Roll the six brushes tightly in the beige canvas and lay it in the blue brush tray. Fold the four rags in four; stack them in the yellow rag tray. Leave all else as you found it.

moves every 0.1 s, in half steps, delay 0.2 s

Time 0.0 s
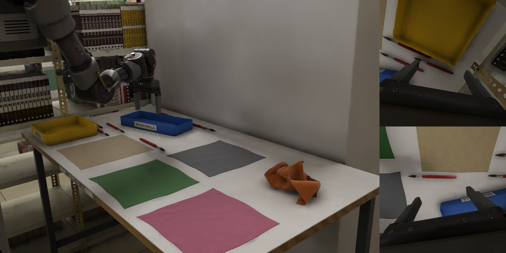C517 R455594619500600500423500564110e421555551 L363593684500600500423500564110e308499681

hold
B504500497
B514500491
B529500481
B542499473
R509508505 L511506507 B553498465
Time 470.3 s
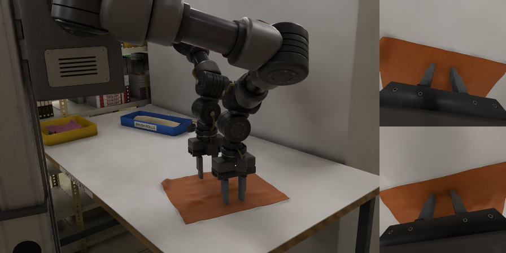C517 R526626481500600500406500465037e545521435 L510626524500600500594500535037e500519572

hold
hold
hold
R500506500500500500497 L500506500500500500497
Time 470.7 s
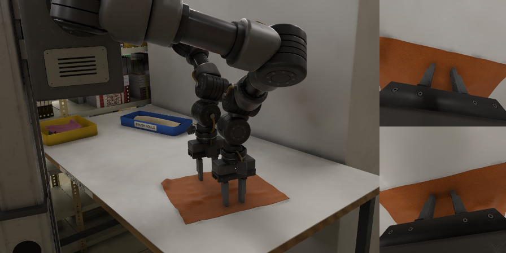C517 R526628481500600500406500465037e545522435 L510627524500600500594500535037e500520572

hold
hold
hold
R502506499500500500495 L501506502500498500495
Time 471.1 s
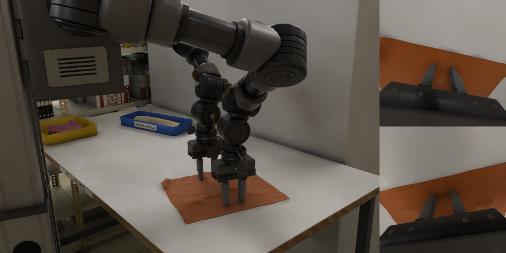C517 R526628481500600500406500465035e545522435 L510627524500600500594500535034e500521571

hold
R502506499500500500495 L501506502500500500495
hold
R502506499500500500496 L501506502501500502496
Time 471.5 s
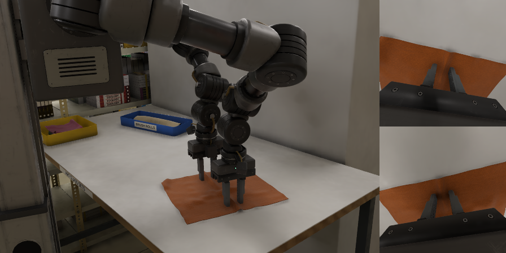C517 R526628481500600500406500465025e545522435 L510627524500600500594500535025e500521572

hold
R502506499500502500495 L501506502500500500495
hold
R502506499500500500495 L498506501500500500495
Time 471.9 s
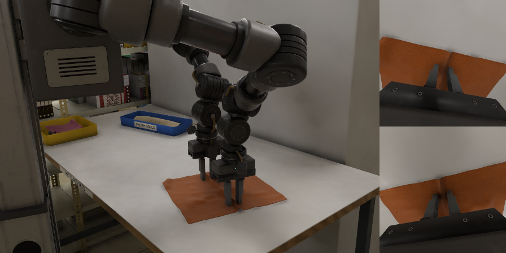C517 R526628481500600501406500465017e545522435 L510627524500600500594500535017e500521571

hold
hold
hold
R502506499500500500494 L501506502500500500494
R502506499500500500494 L501506502500500500494
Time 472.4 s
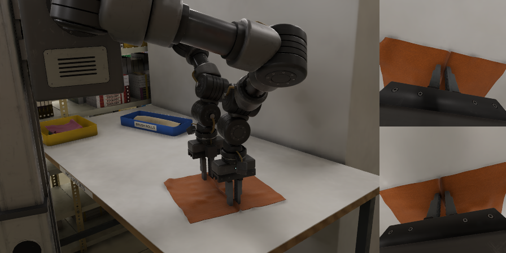C517 R526628481500600501406500465012e545522435 L510627524500600500594500535012e500521571

hold
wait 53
R500494500 L498494501
R502484499 L498484501
R502476499500500500495 L501476502500500500495
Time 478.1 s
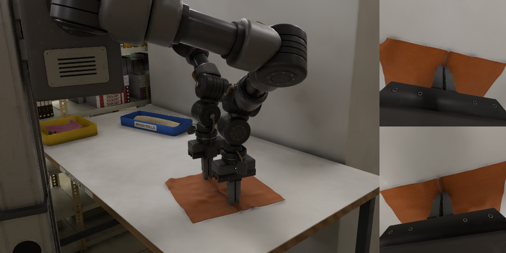C517 R526628481500600501406500465003e545522435 L510627524500600500594499535003e500520572

R499474498 L500474500
R497472500 L497472500e507474502
R496470498 L496468498
R496462498 L496462498
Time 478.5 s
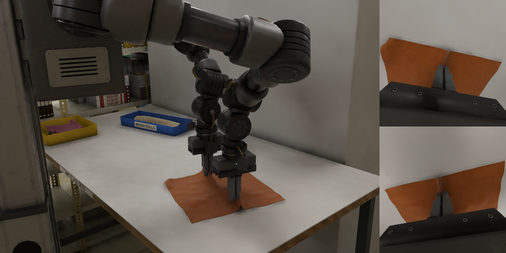C517 R526624481500600501406500465002e546519434 L510624524500600500594500535002e501518573

R493454498 L493456498
R489452496 L490452497
R486452495 L486452495
R484454492e507462502 L484452495
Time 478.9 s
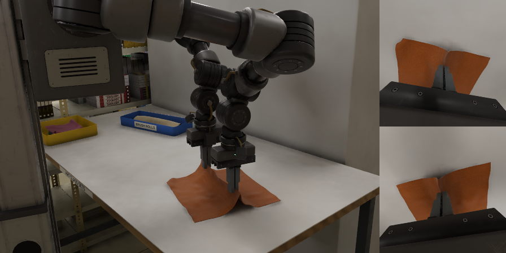C517 R525616480500600501406500465002e547514433 L509616524500600500594500535002e502512573

R484454492e505462506 L482454493
R481454492 L482454493
R481454492 L481456492
R478454492 L478454492
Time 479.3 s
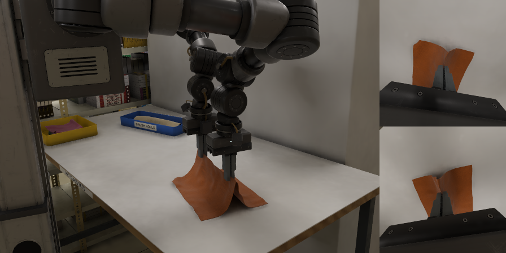C517 R522606479500600501406500465002e549506433 L506606523501600500594499535002e503504575

R475456491 L475456491
R473460491 L473458491
R471460489 L471460489e507466492
R469462489 L469464489e509464488
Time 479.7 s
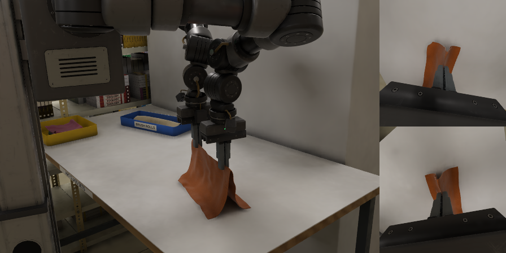C517 R518598478500600501406500465002e550501433 L502598521501600500594499535002e503500574

R466466486 L466466486e509470483
R462474484 L461472485
R461478485e494472525 L461476485
R466482489e492466532 L467484487
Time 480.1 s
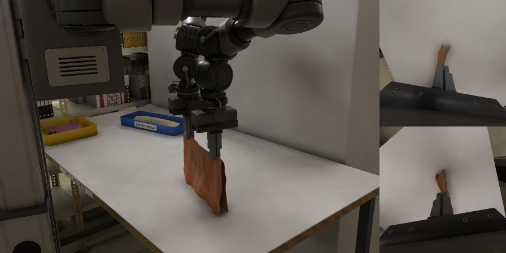C517 R512591475500600501406500465002e550496435 L496590519501600500594499535002e505493572

R473488491e492470526 L474490490
R481494495e495488516 L481496495
R485500494e495496514 L485498494
R484502492e495502514 L484502492
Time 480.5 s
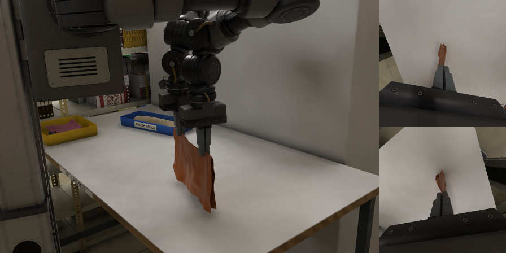C517 R506587473500600501406500465002e548491440 L490587516500600500594500535002e506491568

R481502492e495506516 L480502490
R482500493 L481500492
R486502495 L486502495
R493502498 L492502499
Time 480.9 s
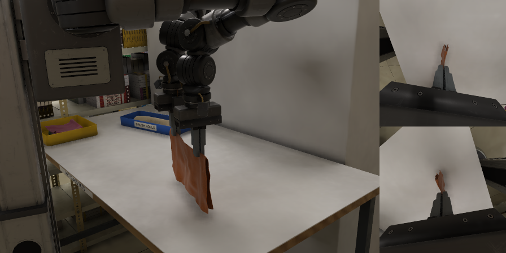C517 R502587472500600501406500465002e548490442 L486587515500600500594500535002e507492565

hold
hold
hold
hold
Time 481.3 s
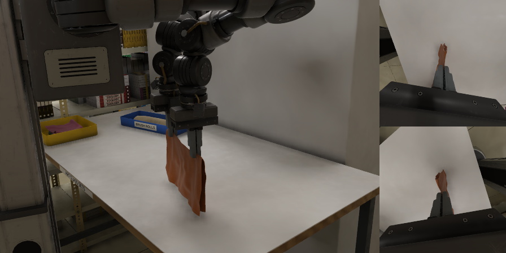C517 R501587471500600501406500465002e547491443 L484587515500600500594500535002e507492564

hold
hold
hold
hold
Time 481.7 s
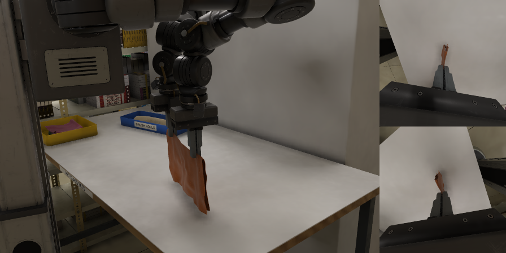C517 R501587471500600501406500465002e547491443 L484587515500600500594500535002e507492564

hold
hold
hold
hold
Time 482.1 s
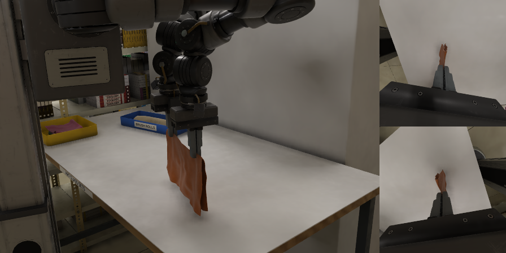C517 R501587471500600501406500465002e547491443 L484587515500600500594500535002e507492564

hold
R500504500498500501500 L502506499500500503500
R503512500498500504500 L504512502498500504500
R508520504498502504500 L508518504498498504500
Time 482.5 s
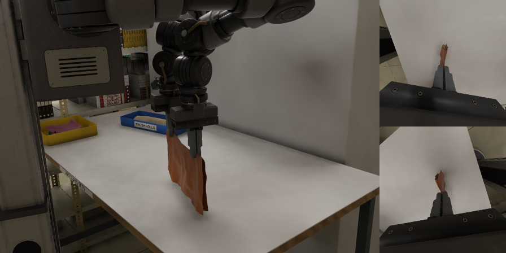C517 R501587471500600501406500465002e547491443 L484587515500600500594500535002e507492564

R515524506498502504500 L515524506498498504500
R527530509496500508500 L527530509497500510500
R538534513497500512500 L538534513494500512500
R548540519495500514500 L549540518493500513500
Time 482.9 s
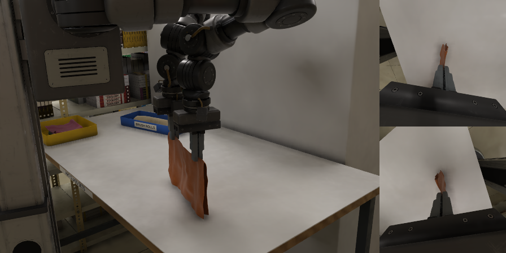C517 R502591472497600499406497465002e548494441 L486590515497600499594503535002e506495567

R552544521495500514500 L550544519494500512500
R553548520495500514500 L552548521495500514500
R553550520495500514500 L552550521495500514500
R552552518495500514500 L553552520494500515500
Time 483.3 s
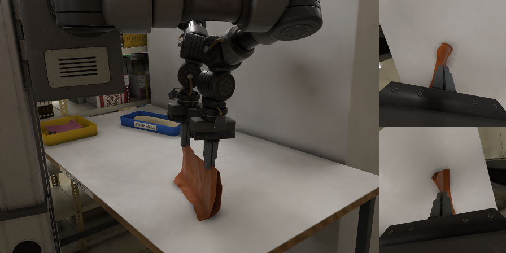C517 R510598475488599496407488465002e549500435 L495598518489599495593512535002e503501575

R552554521495500514500 L553554520494500515500
R550556519494500515500 L550556519494500515500e504530479
R548552519493500518500 L546554517494500515500
R545550518495500516500 L543552517494500515500
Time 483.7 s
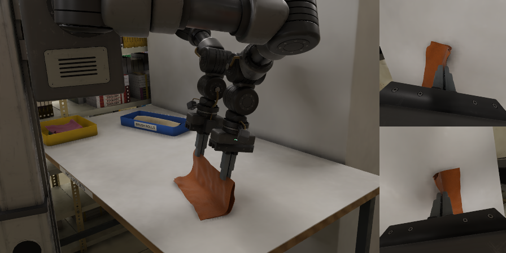C517 R521609479478597492409477466002e548507435 L505608522478597492591524534002e501508576

R541548517495500514500 L541548514494500515500
R535542513496500511500 L537540515496500511500
R531534511495500509500 L531532511497500510500
R526524510498500507500 L523524510498500507500
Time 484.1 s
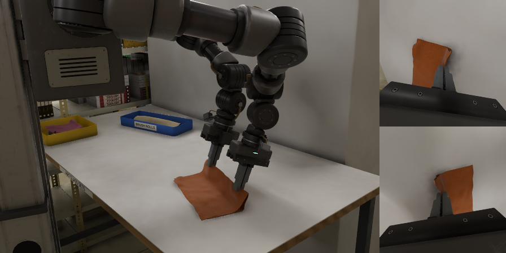C517 R530619482467594489412466467002e545514443 L514619526467594488588535533002e503515569

R518516507498500504513 L516516505499500506513
L508508504500500503500
R501500502498500501524 L504500499500500500520
R503498500 L504496502
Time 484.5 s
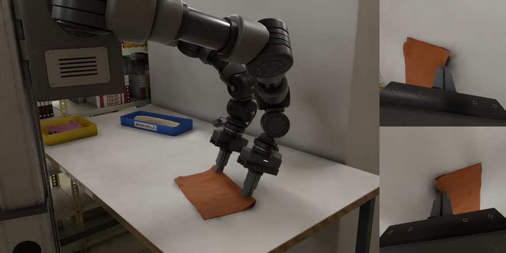C517 R535624484462592487414460468002e540519450 L519624528462592486586540532006e504519561

R507496502500500500508 L507496502500500500504
R515496506502500496500 L515496506500500497500
R525494509503500490500 L523496510504500492500
R529490511505500484500 L530490512507500482500
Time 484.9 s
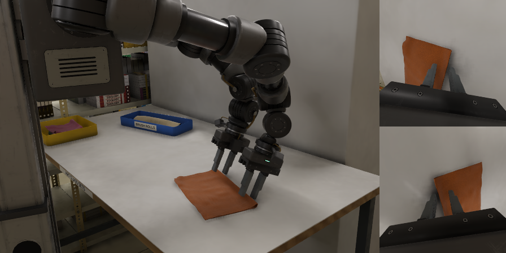C517 R536624484462591486415459468030e539520452 L520624528462591486586541532030e505519560

R529482511509500475500 L529482511509500475500
R525468509511500471500 L523468510511500471500
R518460507512500473500 L516460505510500474500
R510470503507500482500 L508468501507500482500
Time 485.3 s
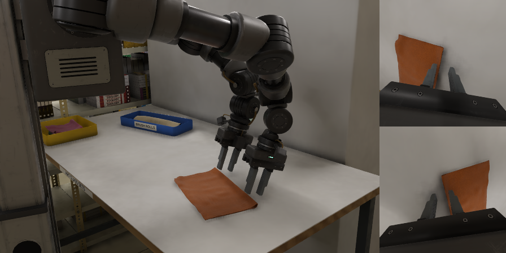C517 R541622486471595489411469467030e541517450 L525622530471595489589531533030e504516563

R503486500 L503486500
hold
hold
hold
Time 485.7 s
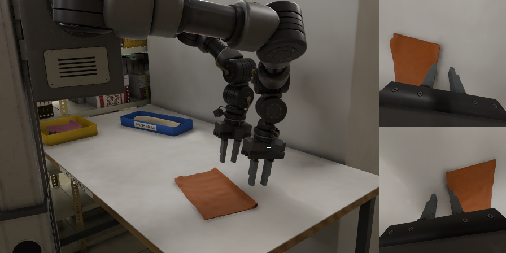C517 R543617487484599494408483465030e545511443 L527616530484598494592517534030e504511569

hold
hold
L499500498
hold
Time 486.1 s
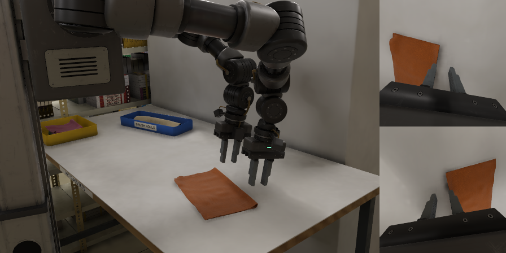C517 R543617487484598494408483465030e545511443 L527616531483598494592518534030e504511569

hold
R499492496500500497500 L498484497501506494503e501480507
R497480492504500495504 L494468495500516490506e501464514
R497468487504500492500 L489450489499524483500
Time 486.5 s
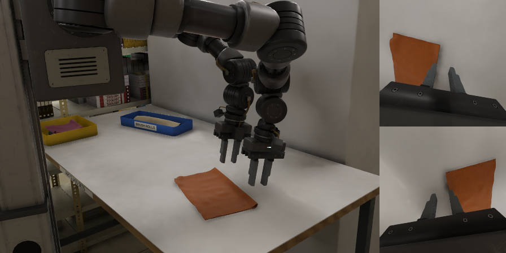C517 R543617487484598494408482465030e545511443 L527617530483598494592518534030e504511569

R495464484503500490505 L487448483501530482500
R497462480501500489500 L488454479501534484500
R496464475500500490500 L490470480501536492505
R498466471501500492500 L490480480500538497500
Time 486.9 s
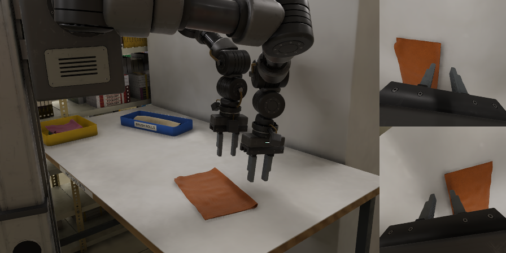C517 R543612485489599496407488465035e547507439 L526609528493600496598508521036e504503573

R495472468502500493504 L490482480500540497500
R494474466 L489482476502540496500
R493476465502500496500 L486484473502540496504
R495478464e508476461 L486486473502538496500
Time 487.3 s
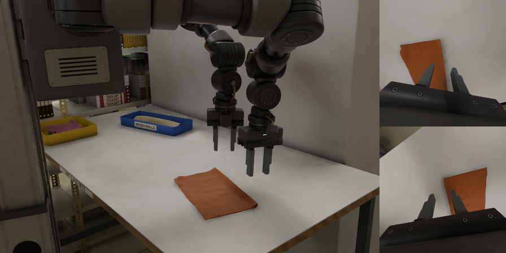C517 R542605480495600497407494465039e550501432 L524604525496600498600504495041e505498571

R495480461503500498504e507478459 L486488473502538496500e512480473
R495480461503500498500 L486490473500538497500e512480470
R493480462 L488492471500538497503
R493482462502500496500 L486496473500538500500
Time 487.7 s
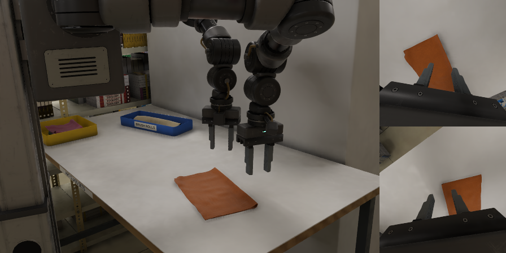C517 R541601473497600498406497465043e551497424 L521601519499600500595501469045e507495566

R491484462502500496504 L486498475500540500500
R491484462 L486498475500540500500
R491484462 L488498474500538500503
R489484460 L486500473500538500500
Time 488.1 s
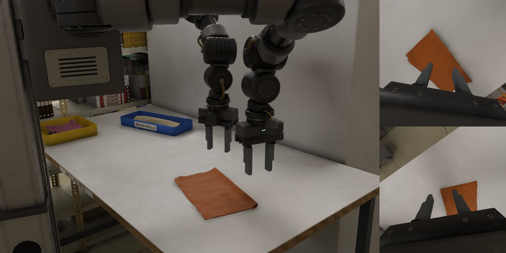C517 R540597465500600500406500465047e552494416 L518600514500600500584500445048e508492561

R487486460500500500505 L486500473500538500500
R485486461 L485502471500540500500
R485486461 L485502471500540500503
R485486461 L485502474500538500500
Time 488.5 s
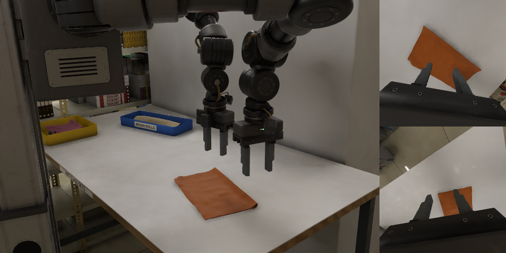C517 R538594457500600500406500465052e552492408 L516600509500600500566500425051e510492556

R485488461500500500503 L485500474500536500500
R488490469 L488500479500530500500
R490494477 L492500483500522500500
L497500492500512500500
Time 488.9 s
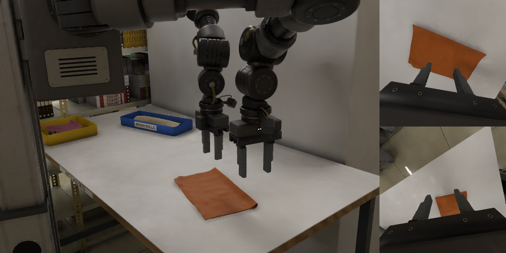C517 R535591450500600501406501465055e551490400 L513600503500600500545500410054e511491550

R498500497
hold
hold
hold
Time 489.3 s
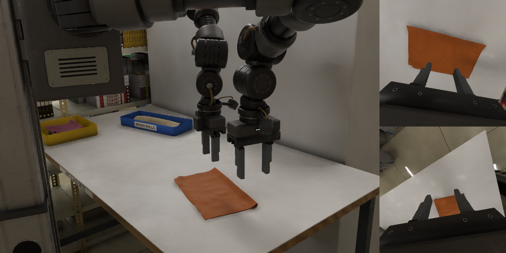C517 R533591447500600501406501465055e551490398 L512600501500600501535501406054e511491548

L499500498
L499502498
L500512500e497524510
L500524500e497540510
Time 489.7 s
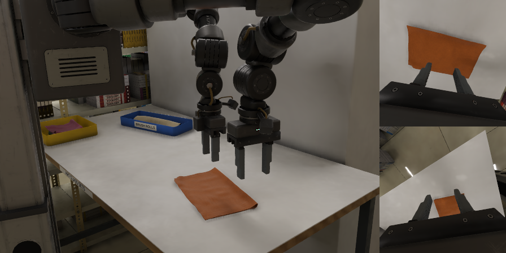C517 R533591447500600501406501465055e551490398 L512600501500600501535501406054e511491548

L499538498e498552507
Re501494504 L500546497e497550500
L499550496
L502546496e492552503
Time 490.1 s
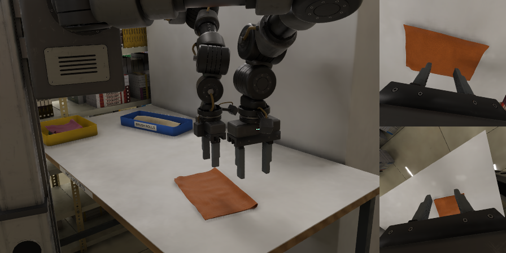C517 R533591447500600500406501465055e551490398 L512606501500600501535501406054e511497549

L498552497e489564506
L499548498e490556503
L499538498e493534498
L500528497e496522495
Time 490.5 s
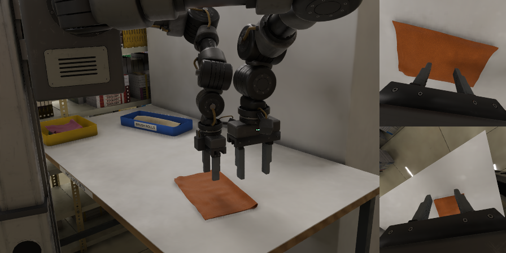C517 R533591447500600501406501465055e551489398 L512615500500600501535501406054e509509549

L499524498e496518498
L497524500e496518498
L500524500e496514498
L500524500
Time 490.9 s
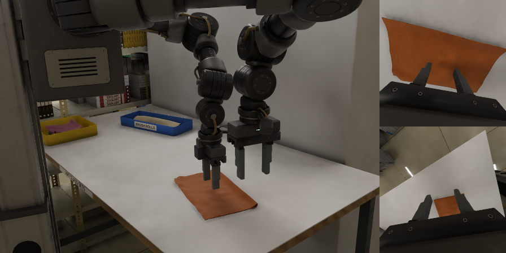C517 R533591447500600501406500465055e551489398 L512621500500600501535501406054e508515548

L500520500
L500518500e492524503
L500514500e492524509
L500512500e490524510
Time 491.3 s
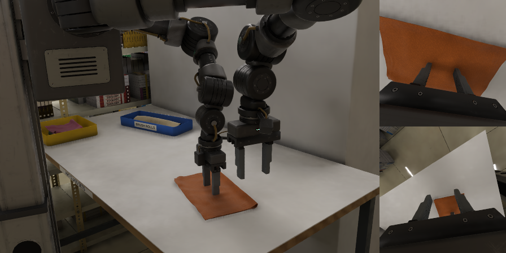C517 R534591447500600501406500465055e551489398 L512626500500600501535501406054e507519548

L500506500
hold
hold
L500504500500500500495
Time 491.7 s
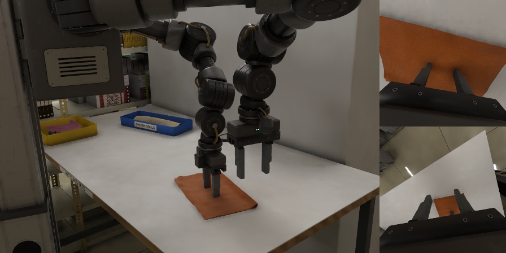C517 R533591447500600500406501465055e551489398 L512627500500600500535500406054e506522549

hold
hold
hold
L498504501500500500494
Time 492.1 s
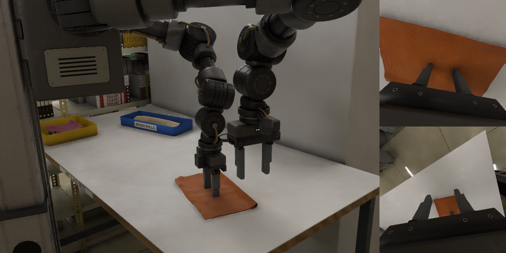C517 R533591447500600501406501465055e551489398 L512627500500600500535500406049e506522549

hold
L500504503500500500495
hold
L498506501501500502494
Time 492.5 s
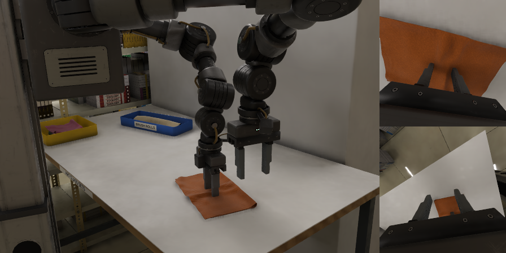C517 R533591447500600501406501465055e551489398 L512627500500600500535500406039e506522549

hold
hold
L498504501500498500494
hold
